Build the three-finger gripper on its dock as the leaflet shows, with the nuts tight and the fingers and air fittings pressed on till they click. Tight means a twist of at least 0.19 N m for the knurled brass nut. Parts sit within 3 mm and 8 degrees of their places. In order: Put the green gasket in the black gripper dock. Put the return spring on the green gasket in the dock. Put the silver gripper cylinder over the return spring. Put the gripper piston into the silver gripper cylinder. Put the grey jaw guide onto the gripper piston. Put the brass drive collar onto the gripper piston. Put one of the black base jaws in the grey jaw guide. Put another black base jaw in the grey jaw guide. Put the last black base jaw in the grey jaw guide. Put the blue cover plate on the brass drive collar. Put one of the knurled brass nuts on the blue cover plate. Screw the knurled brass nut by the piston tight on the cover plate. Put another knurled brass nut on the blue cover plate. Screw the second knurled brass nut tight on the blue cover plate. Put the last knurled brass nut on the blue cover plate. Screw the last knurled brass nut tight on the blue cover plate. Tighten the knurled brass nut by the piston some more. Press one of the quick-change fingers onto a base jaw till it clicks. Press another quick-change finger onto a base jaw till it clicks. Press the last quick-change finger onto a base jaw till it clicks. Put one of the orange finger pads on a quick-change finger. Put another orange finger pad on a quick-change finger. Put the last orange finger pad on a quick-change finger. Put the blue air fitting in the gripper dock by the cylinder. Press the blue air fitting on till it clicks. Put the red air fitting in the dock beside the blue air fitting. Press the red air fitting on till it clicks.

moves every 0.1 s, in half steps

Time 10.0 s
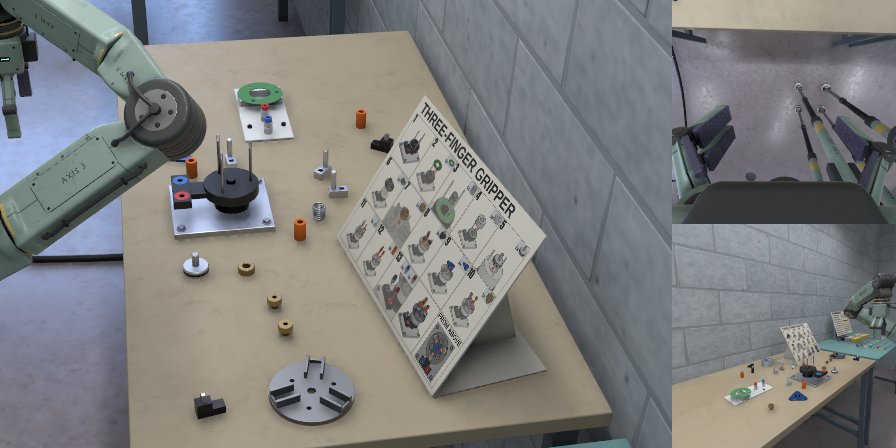C535 R380717624500600500520500402120e448687573

hold
B500501500
B500504499
B501507497
B502511496
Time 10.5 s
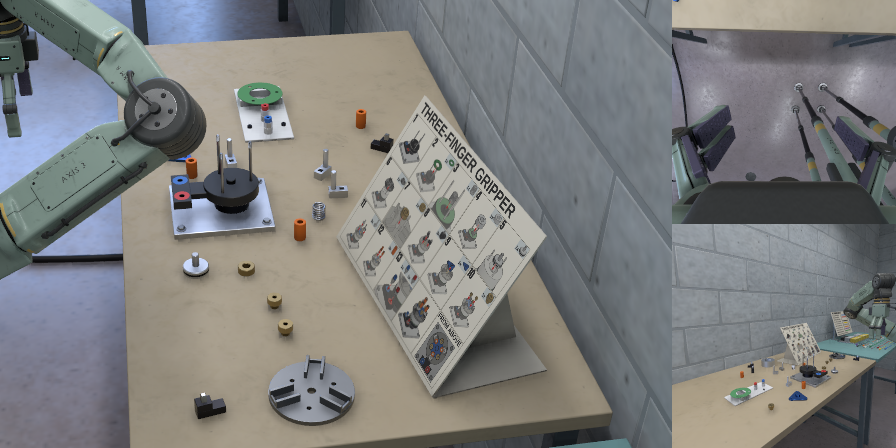C535 R380717625500600500520500402120e448687574

B502515495
B502520494
B502523493
B503526492
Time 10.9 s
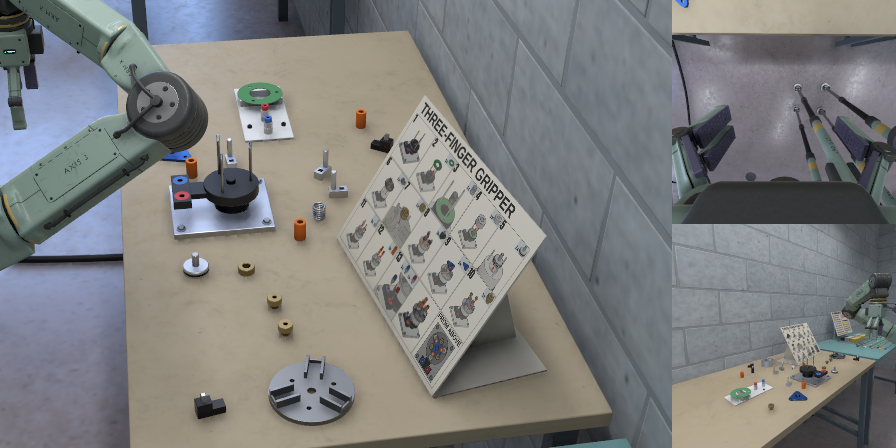C535 R381717632500600500518500402120e448688580

B503529490
B504532489
B504535489
B505538488
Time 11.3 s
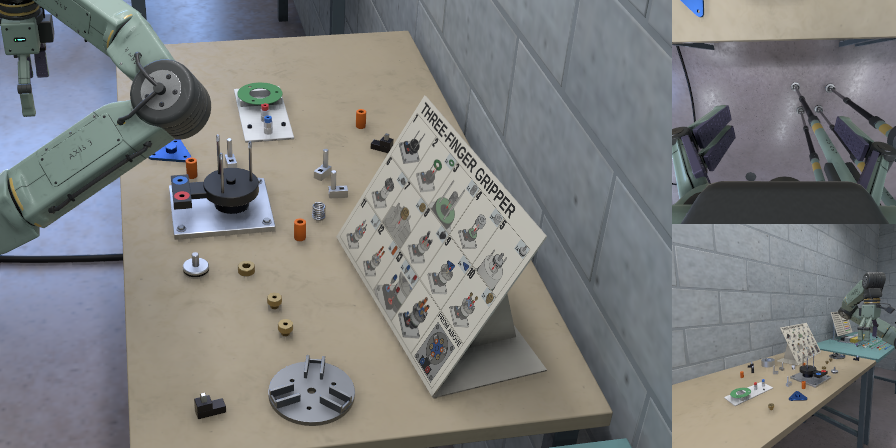C535 R383717642500600500515500401120e448688588

B505540487
B505542486
B505543486
B506545485
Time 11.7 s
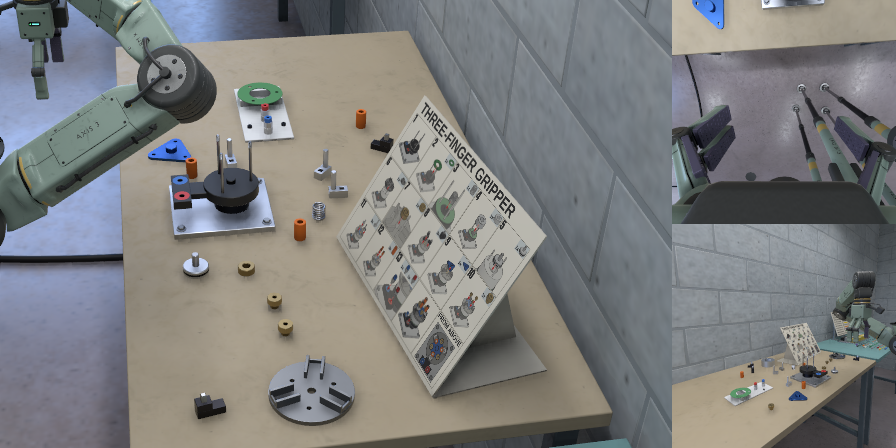C535 R386717657500600500512500401120e449688601

B506546485
B506547484
B505548484
B506548484
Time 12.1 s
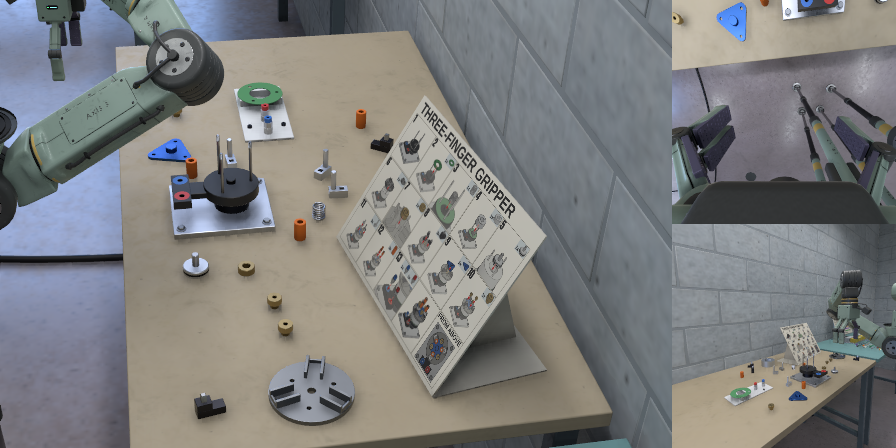C535 R390717673500600500507500400120e450688614

B506547485
B506546485
B505546485
B505545485
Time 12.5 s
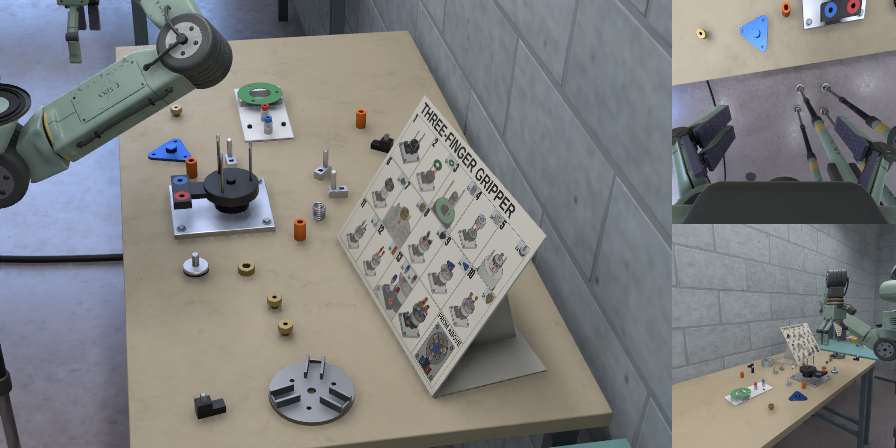C535 R394717689500600500503500400120e452688627

B505543486
B505542486
B505539487
B505538488
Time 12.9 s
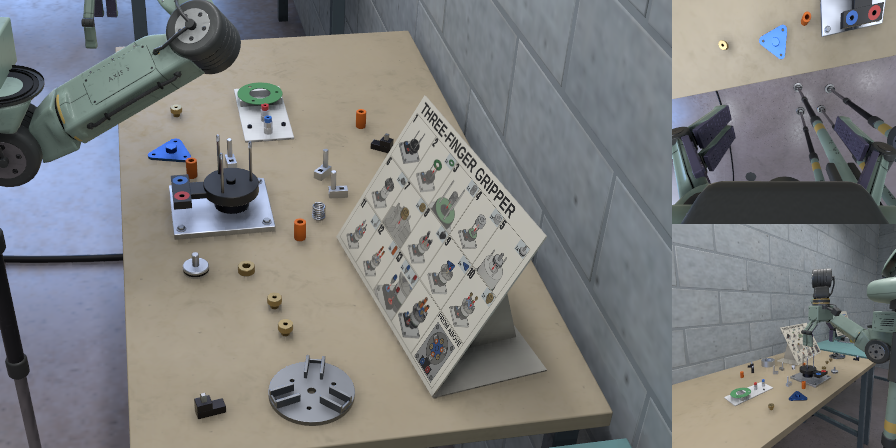C535 R399717703500600500499500400120e454688639

B504535489
B504532490
B503529490
B503526491
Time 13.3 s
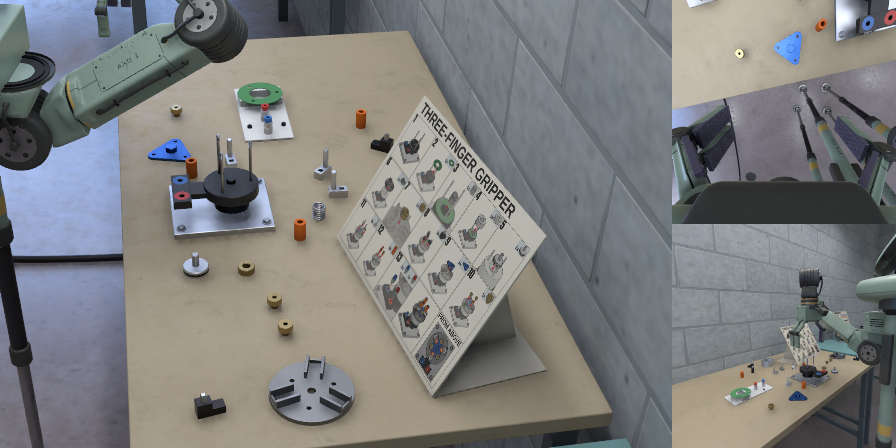C535 R403717714500600500496500400120e456687649

B502523493
B502519494
B502516495
B502512496
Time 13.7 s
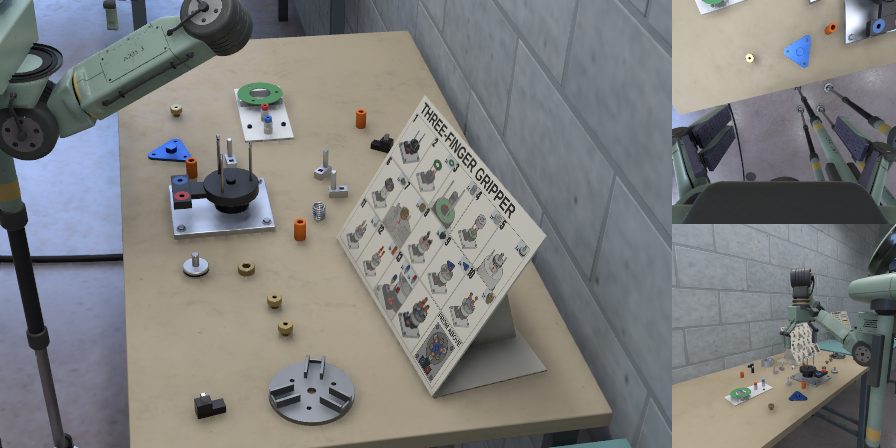C535 R406717721500600500494500400120e458688654

B501508497
hold
hold
hold
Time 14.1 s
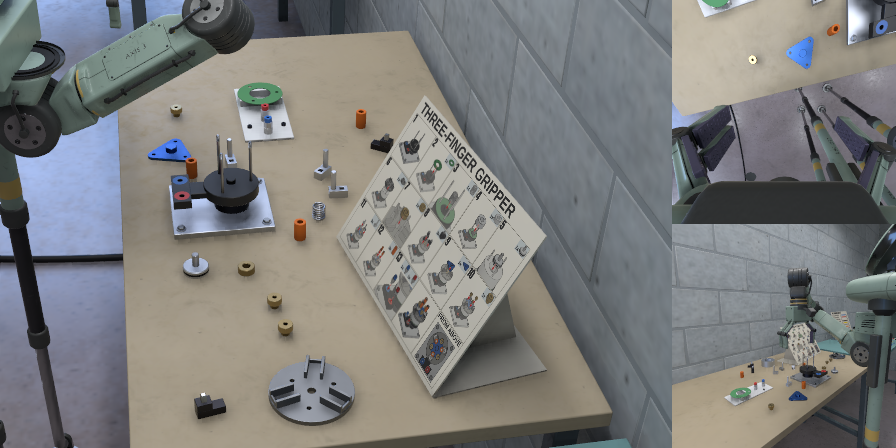C535 R406717723500600500493500400120e458687656

hold
hold
R512512508500500500495
R529524518500498500500
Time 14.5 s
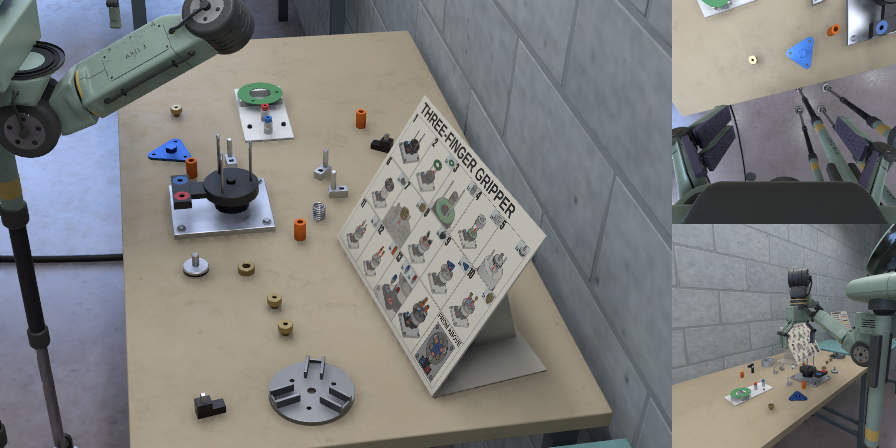C535 R407718723500600500493500400120e458688656

R547538530500496500500
R557548537500496500500
R566558543500496500500
R572562547502494499500
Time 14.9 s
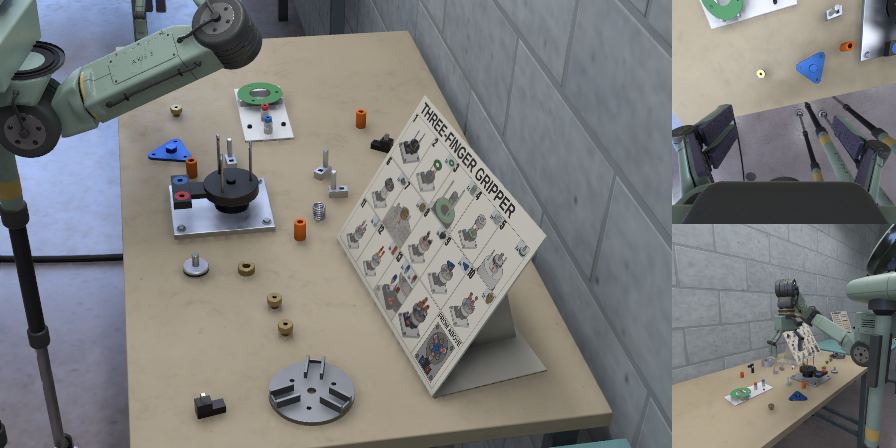C535 R418727730500600499496499400115e462696657

R574562547502494499500
R574564547502494499500e506514498
R574564547e502506499
R574562547501496497500
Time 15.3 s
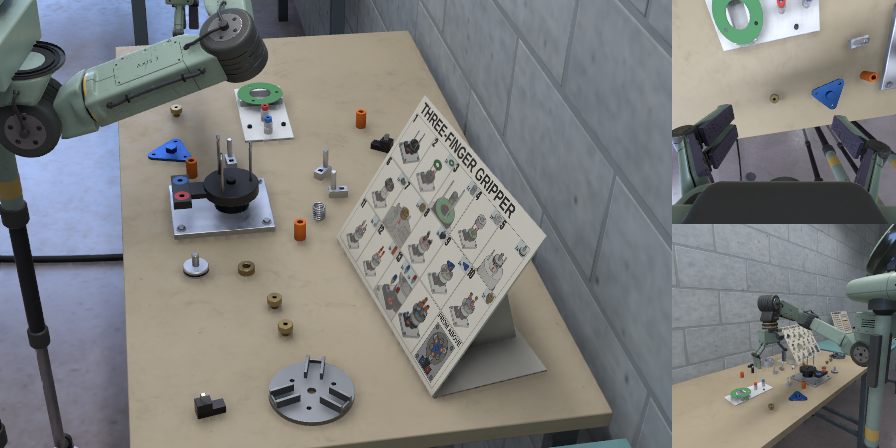C535 R433740740499600499500499400115e464701658

R575562548501494497500
R575562548502494499500
R575564548502494499500
R574566547502494499500
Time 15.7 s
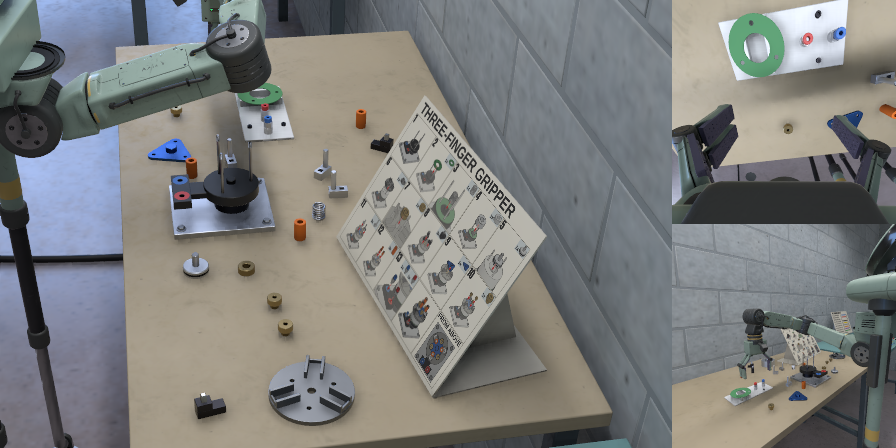C535 R449753750499600499504499400115e466709663

R572564547
R573566545501496497500
R563560541501496497500
R552552534501496497500
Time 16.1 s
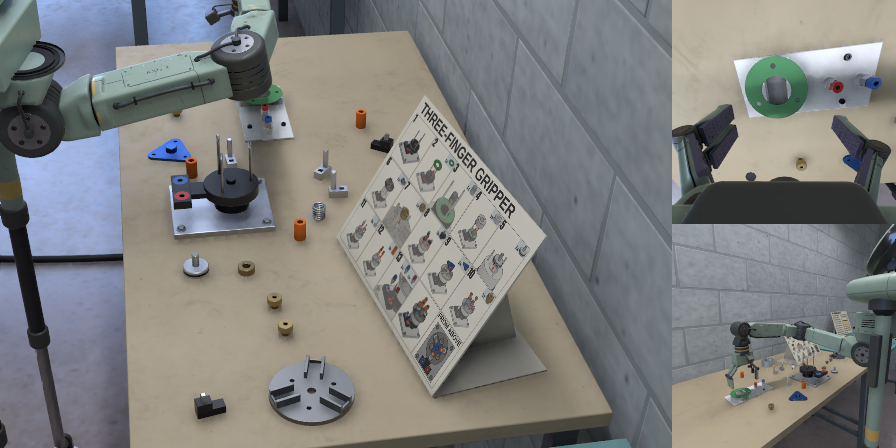C535 R463767759499600499507499400115e466716669

R534540523504496498500
R519534514
R509522505
R503512501
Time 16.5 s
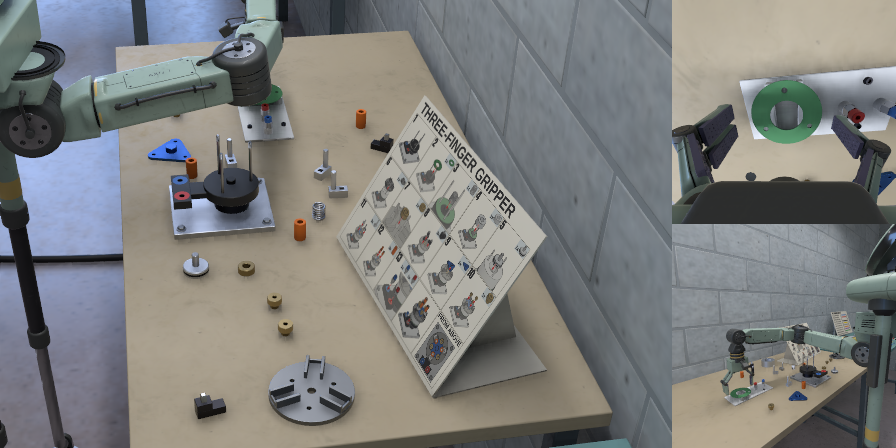C535 R468774762499600500509500400115e466720672

R500504500
hold
hold
R498508496
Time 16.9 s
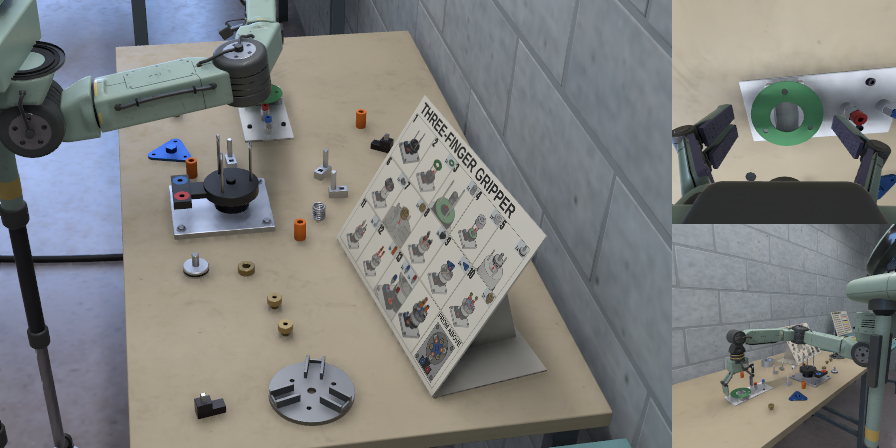C535 R468775762500600500509500400115e466720671

R495518493500498500500
R496518495
R499510498
hold
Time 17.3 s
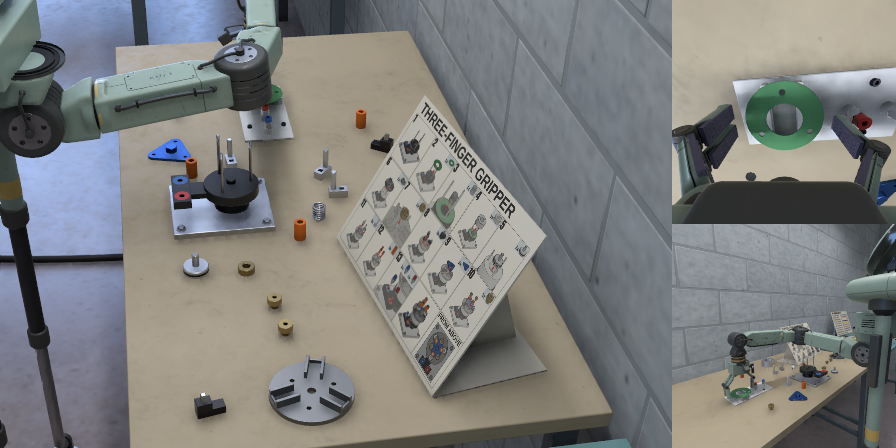C535 R467777761500600500510500401115e466721670

hold
R500500500500500500471
hold
hold
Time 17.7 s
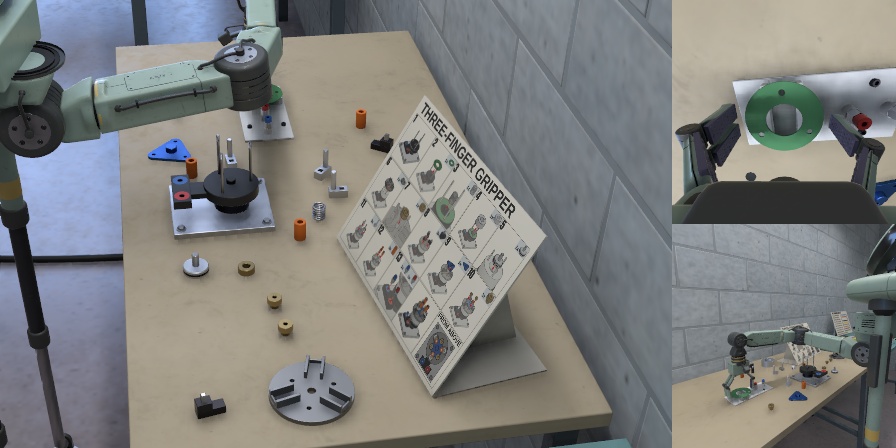C535 R467777761500600500510500400106e466722670

hold
hold
hold
hold
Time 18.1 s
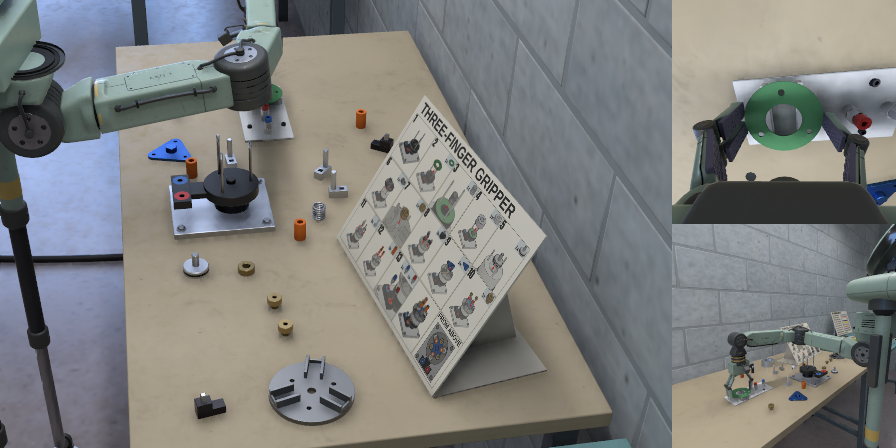C535 R467777761500600500510500401094e466722670

hold
hold
hold
R500480500
R498460496
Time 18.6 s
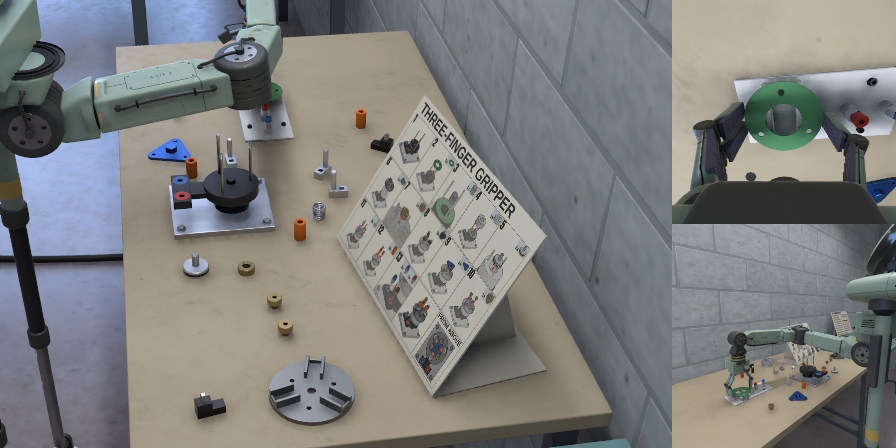C535 R467775761500600501510501401094e466721670

R497446473
R497446442
R497450416
R495456402498500501500
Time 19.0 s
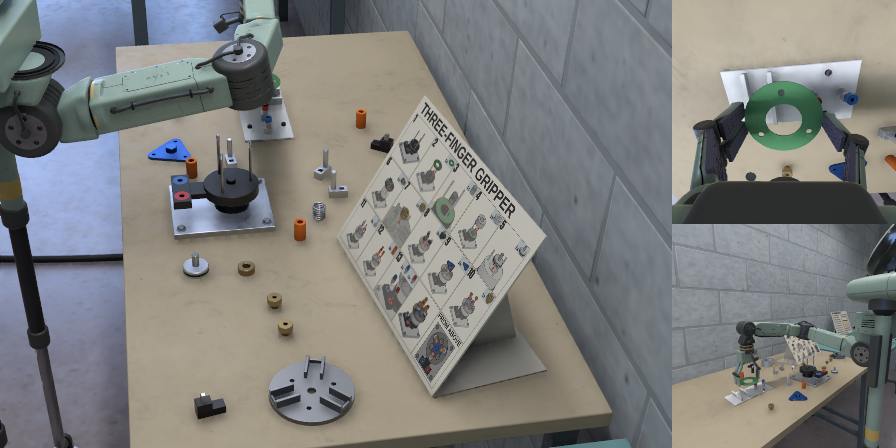C535 R466764748501600501510501401094e467715661

R493462397
R494464394
R493464392
R494464394e480464398
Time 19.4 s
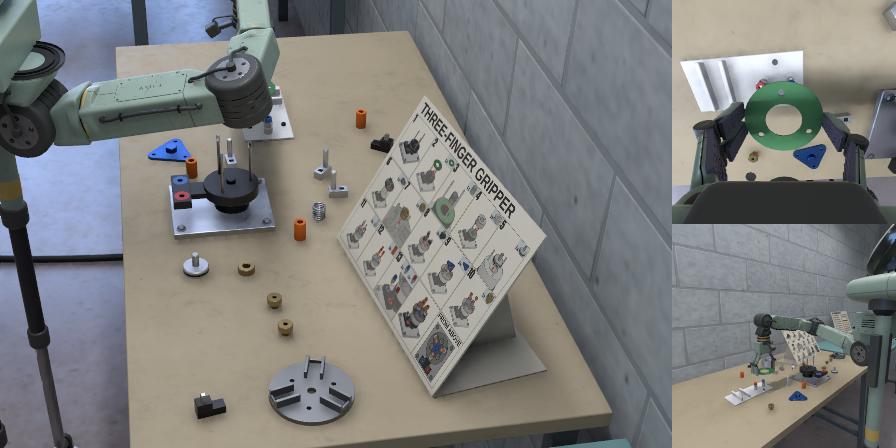C535 R465757727501600501510501401094e467712640

R494464394e472460399
R494464394e468472400
R493466392
R493464392
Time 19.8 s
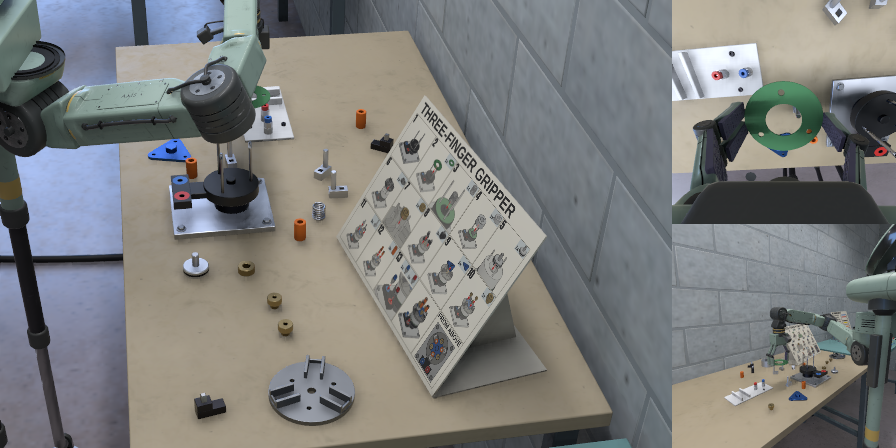C535 R464750705501600501510501401094e461706619

R494464394e449478406
R494464394e437468403
R494466394e435480408
R493466392e432492412
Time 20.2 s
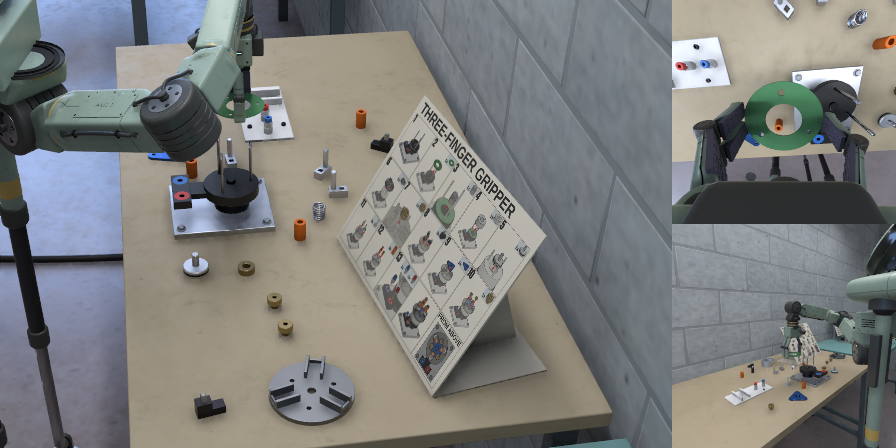C535 R462742683501600501510501401094e449702599

R493470392e420484415
R493476397e419488422
R494496409e433508435
R495516428e441510449
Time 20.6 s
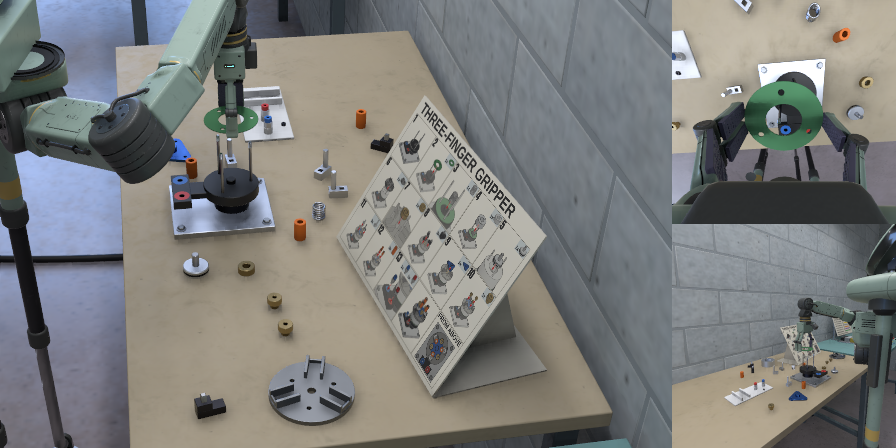C535 R461739664500600501510501401094e434702583

R500532459e454492469
R499534483e475490487
R499526498e494498496
R500516500
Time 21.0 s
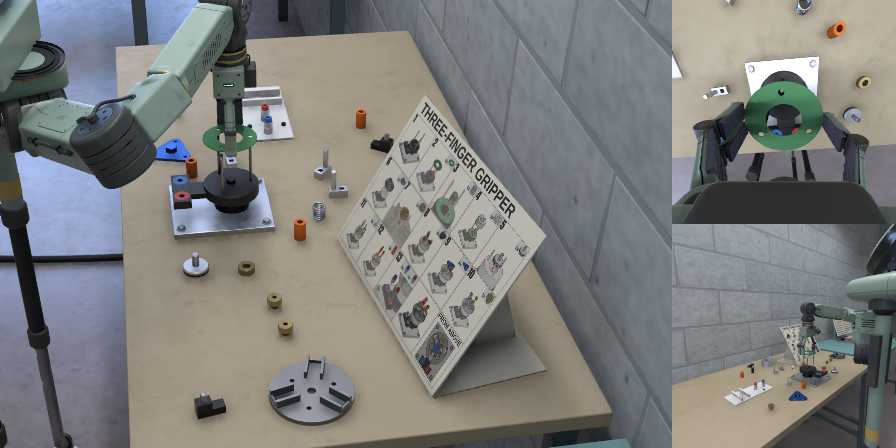C535 R461745660500600500510500401094e428701578

hold
R500502500
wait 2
R500502500
R498506501
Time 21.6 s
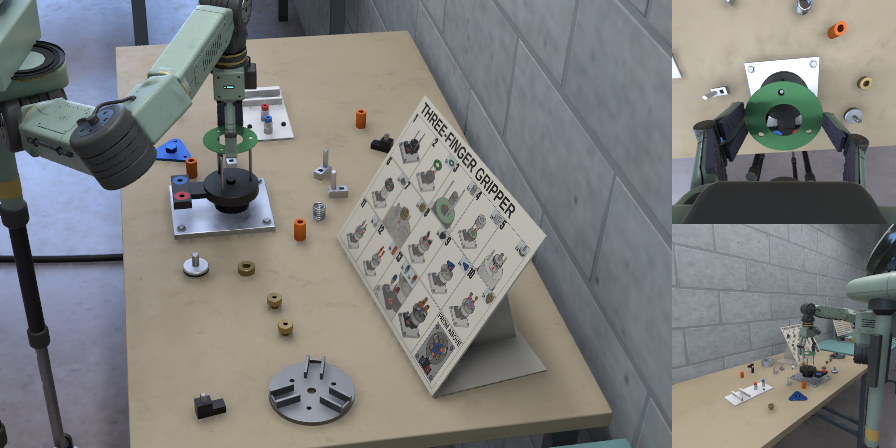C535 R461746660500600500510500401094e428702578

R498508501
R500508500
R500508500
R500510500
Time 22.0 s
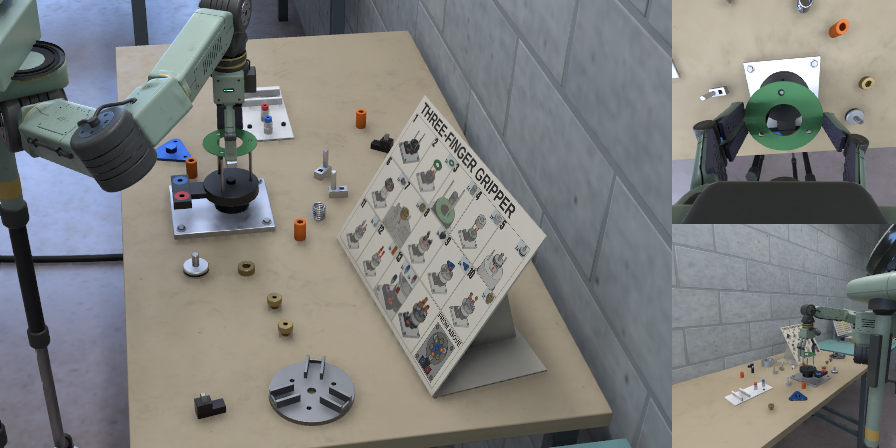C535 R461748660500600500510500401094e428703578

R500514500
R500518500
R500524500
R500530500
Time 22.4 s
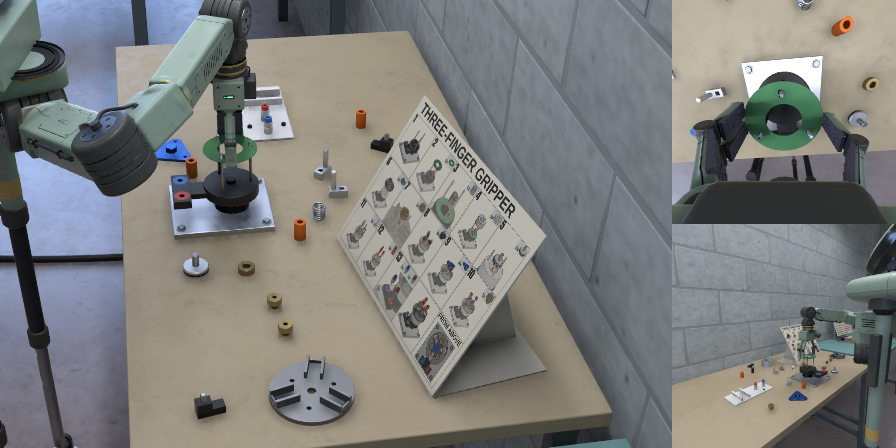C535 R461751660500600500510500401094e428704577

R500540500
R500548500
R500552500
R500550500
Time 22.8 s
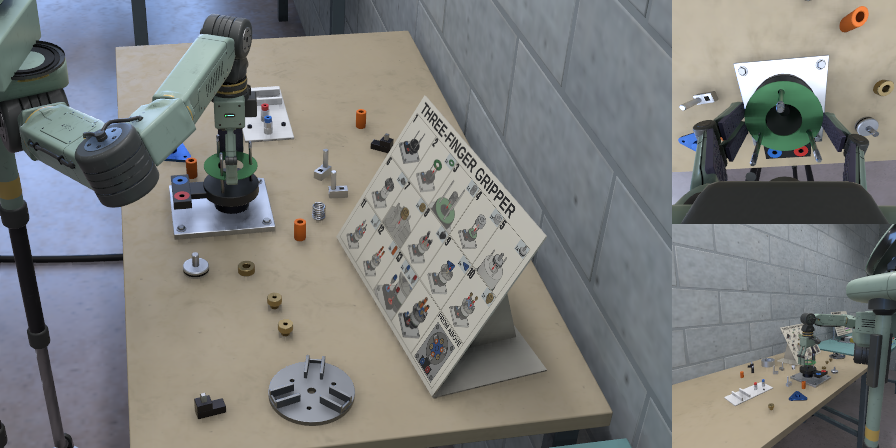C535 R461761660500600500510500401094e429709576

R500540500
R500524500
R500514500
R500508500
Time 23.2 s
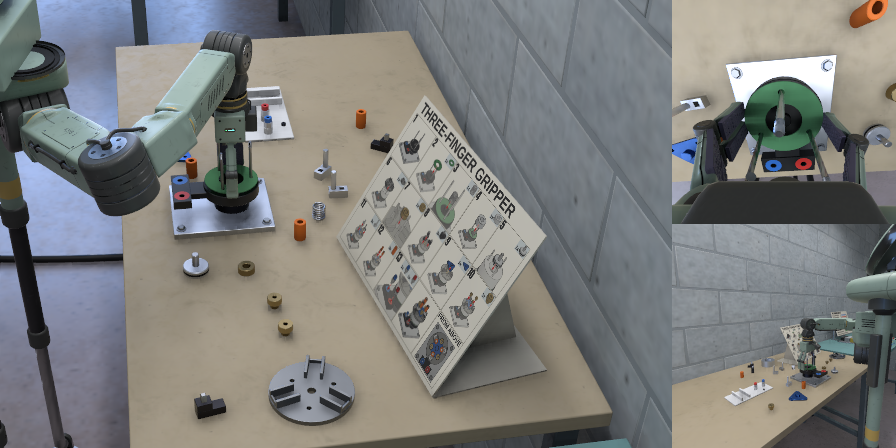C535 R461767660500600500510500401094e429712576

hold
hold
R500500500500500500510
R500500500500500500507
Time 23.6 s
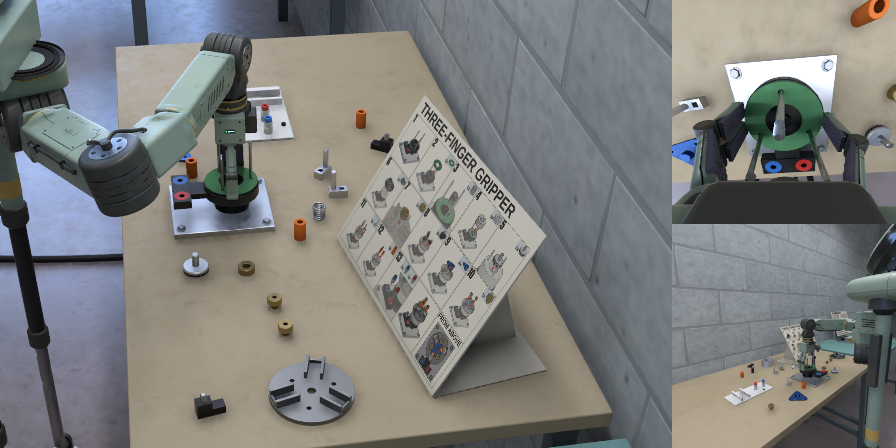C535 R461767660500600500510500401094e429712576

hold
hold
hold
hold
R500488500
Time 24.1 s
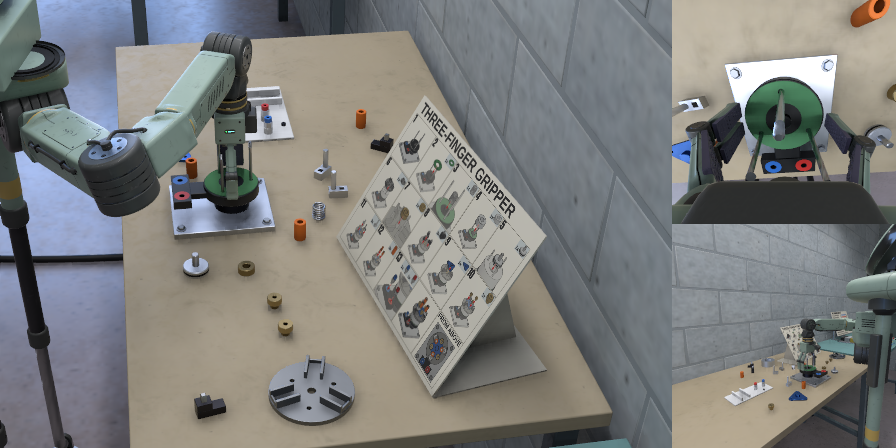C535 R461767660500600500510500401101e429712576

R500474500
R500458500
R500446500
R500438500
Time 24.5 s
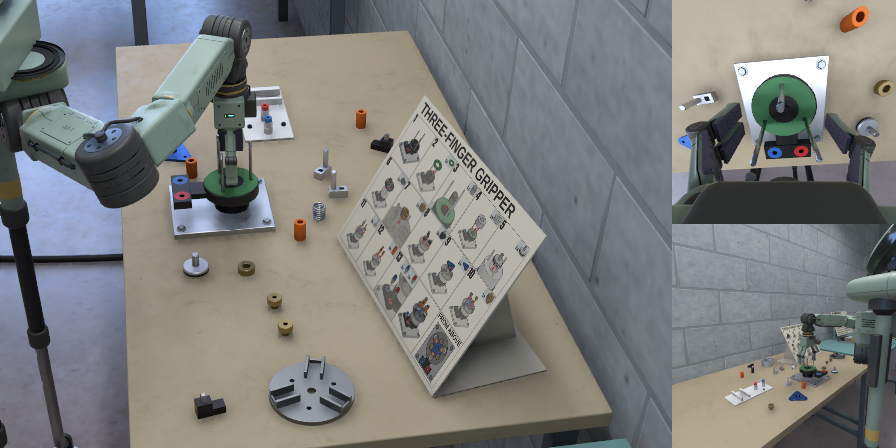C535 R461758660500600500510500400101e429709576

R500438500
R500438500
R500438500e496468510
R501436502e497466512
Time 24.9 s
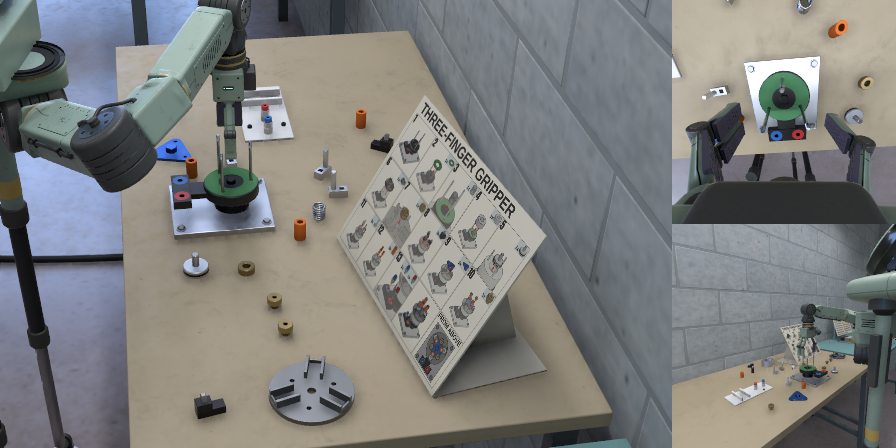C535 R461745660500600500510500401101e428703578

R504436500e497466514
R532448497500496500500e509478516
R562466493500494500460
R592492491499494503460
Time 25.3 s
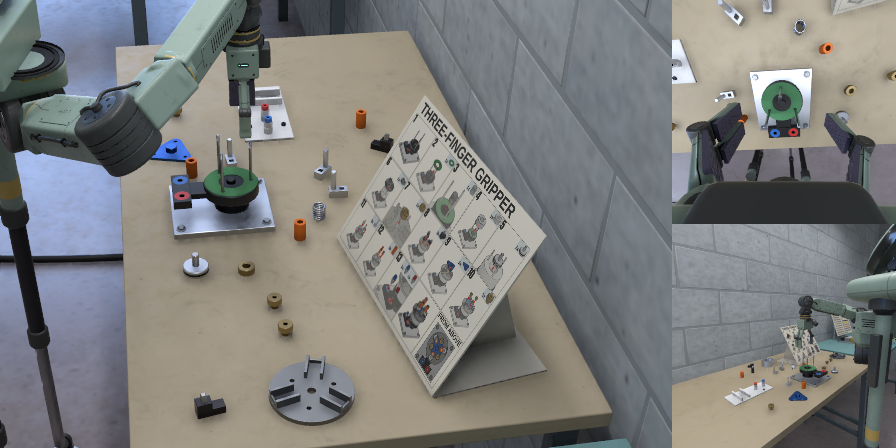C535 R469735660500600500513500401099e430698581

R604510488498494501460
R613518489499494498460
R616522485501494497460
R604538488499494498464
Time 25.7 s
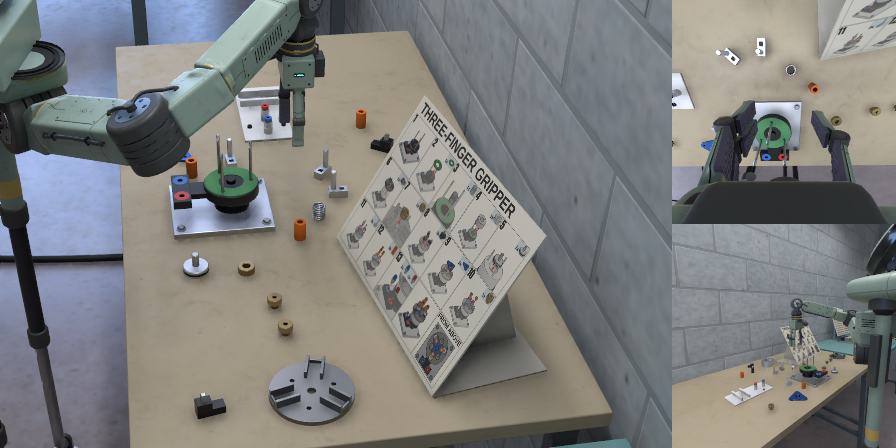C535 R492739657499600500517501401066e439702587

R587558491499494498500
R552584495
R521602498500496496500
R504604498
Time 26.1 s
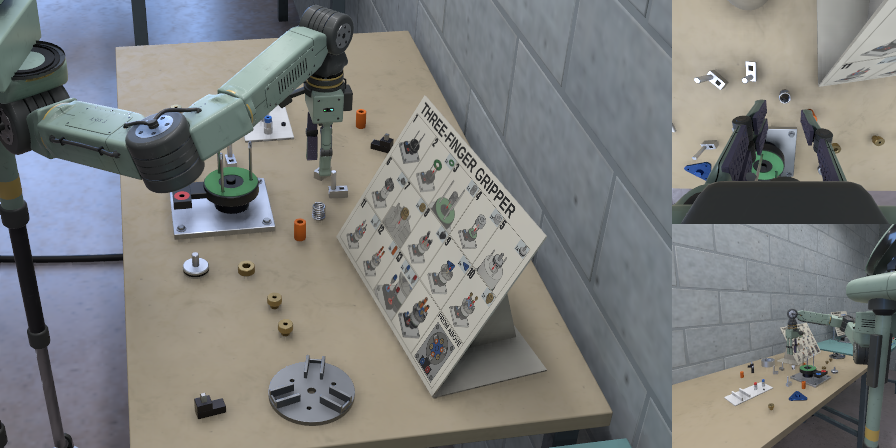C535 R501756656499600500520500402043e444710589

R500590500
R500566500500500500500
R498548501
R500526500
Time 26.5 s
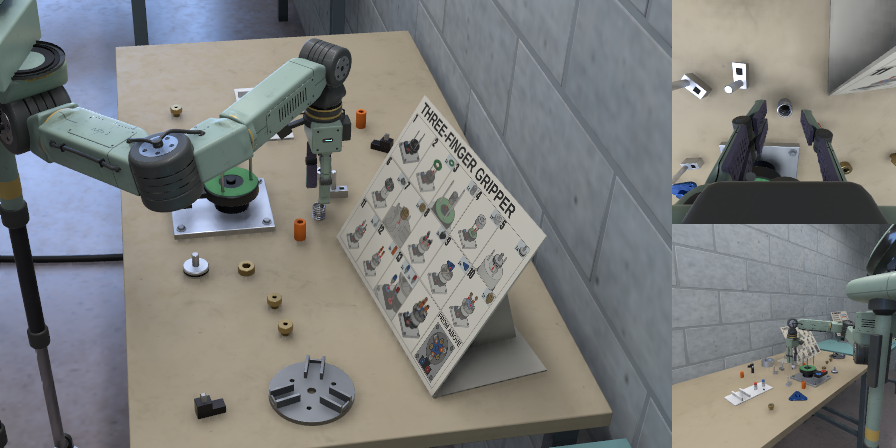C535 R501769656500600500520500402043e444718587

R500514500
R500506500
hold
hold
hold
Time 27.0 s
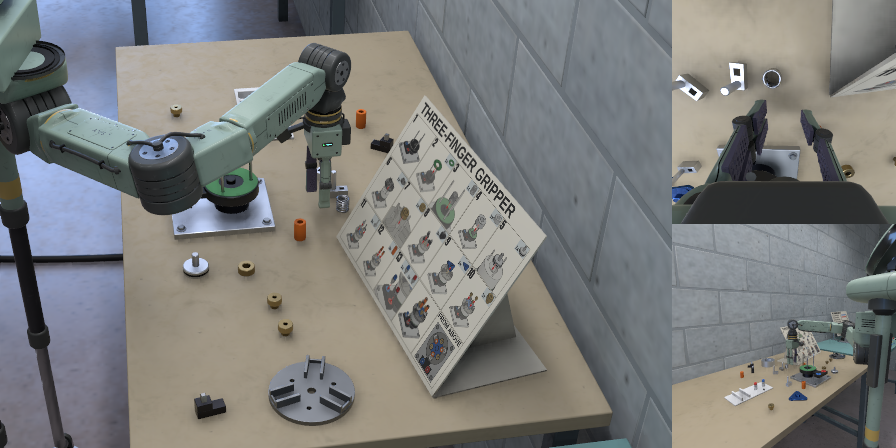C535 R501770656500600500520500402043e444719587

R500492500500514500500
R500482500500530500500
R503474503500546500500
R509470505500558500500
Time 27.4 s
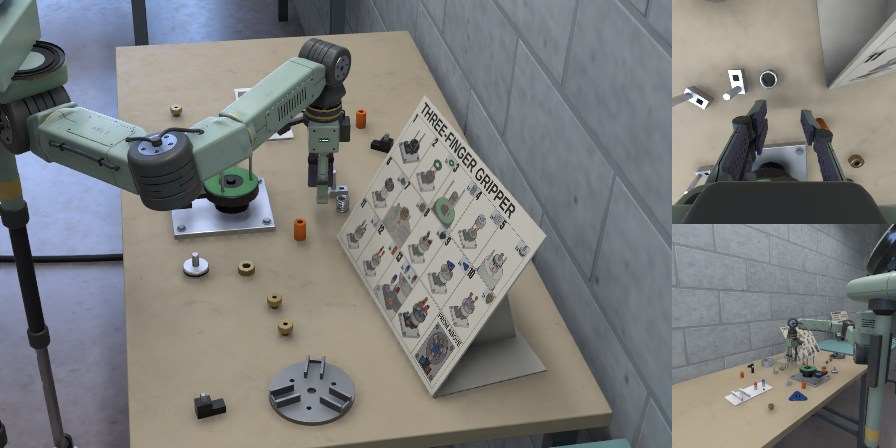C535 R501767656500600500502500400043e444716587

R518470512500568500500
R524474516500572500500
R529476518500576500500
R532480519500576500500
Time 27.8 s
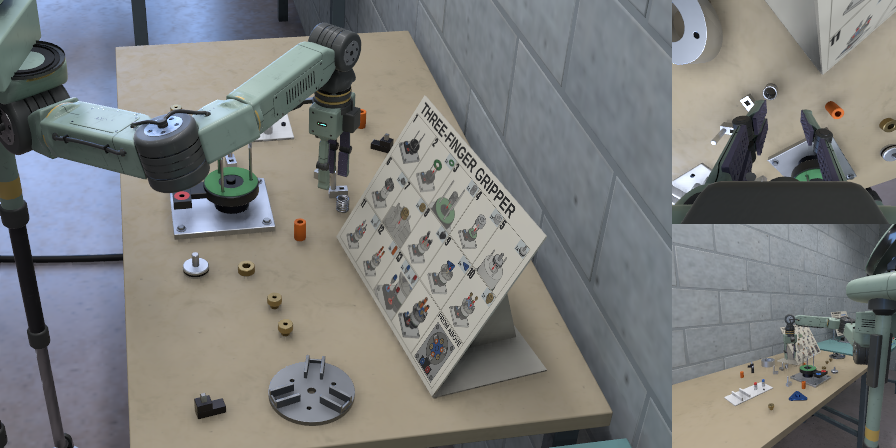C535 R506761659500600500454500411043e447711592

R529488518499578498500
R527500517499574498500
R515518511500560500500
R508532503500546500500
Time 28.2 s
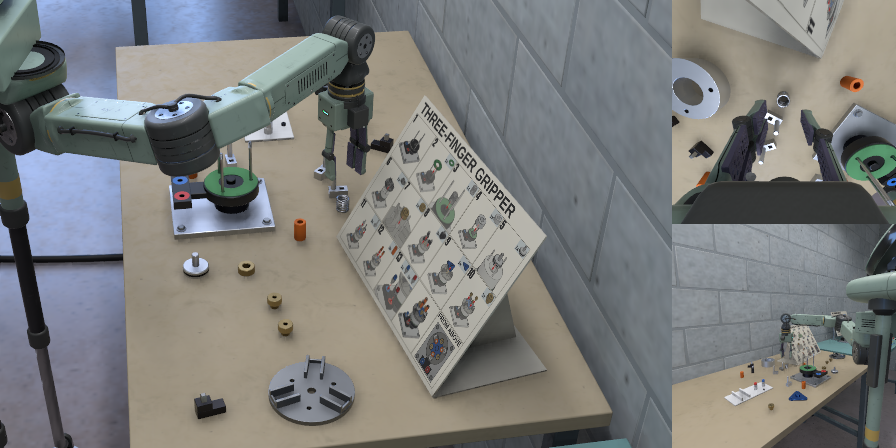C535 R511761662500600500416499445043e450708597

R500540500500524500500
R500536500
R500526500
R500516500502500499500
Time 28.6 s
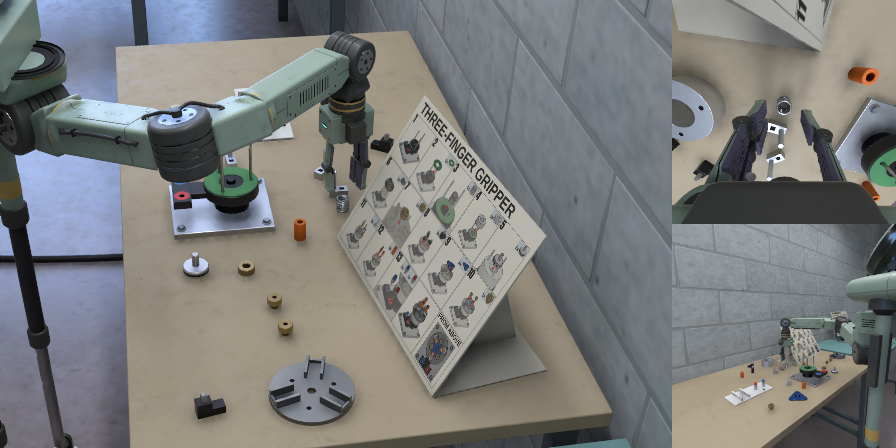C535 R511768662499600500411499455043e450711596

hold
hold
hold
R501520497
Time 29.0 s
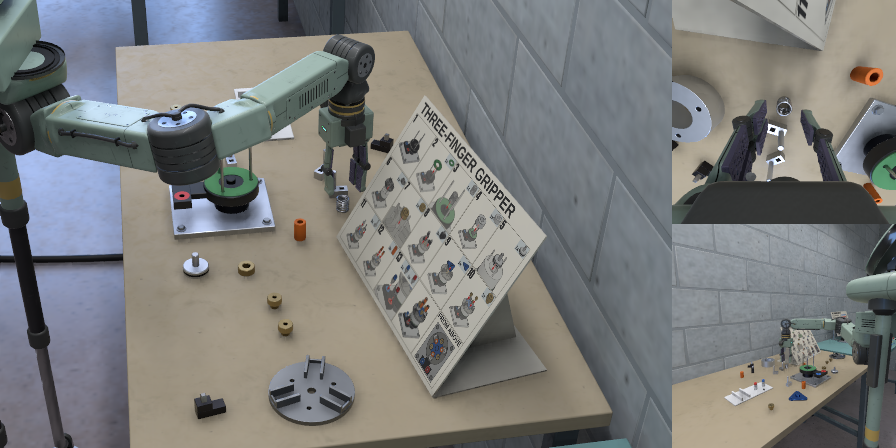C535 R511769662500600500411500455043e450712596

R503538497
R503540497
R500526500
R500514500
